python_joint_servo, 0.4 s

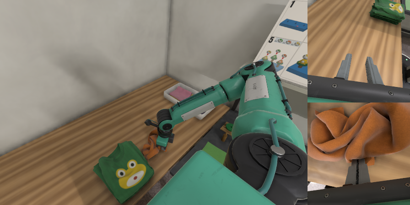R joints 82 75 -120 122 66 -61 27, 392 -387 774, -1 -1 -100, 46 -89 0, 2. L joints 94 79 -115 104 147 -50 -89, 514 345 941, 14 -81 -57, -98 -18 1, 30. Torso joints 639. Base. Head -43 40. Camera 115 -57 1440, 56 -52 -65, -68 -73 0
right.servo_j([1.439, 1.307, -2.093, 2.127, 1.158, -1.060, 0.466])
right.gripper.move(0.002)
left.servo_j([1.637, 1.386, -2.015, 1.808, 2.568, -0.870, -1.558])
left.gripper.move(0.030)
torso.move(0.639)
base.move(0.000, 0.000, 0.000)
head.move(-0.751, 0.701)

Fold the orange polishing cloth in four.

right.servo_j([1.440, 1.309, -2.091, 2.127, 1.162, -1.062, 0.462])
right.gripper.move(0.000)
